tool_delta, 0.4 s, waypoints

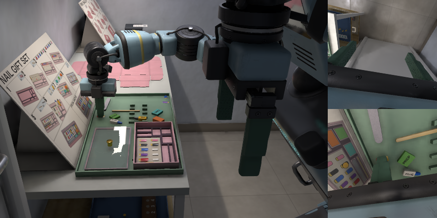R -210 516 951, -1 100 1, 100 1 0, 0. L 91 204 326, 0 100 0, 5 0 -100, 110. Base. Camera 536, 1 46 89, 100 -2 0

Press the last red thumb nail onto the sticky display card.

R500510501500500500501 L500500500 B500500500
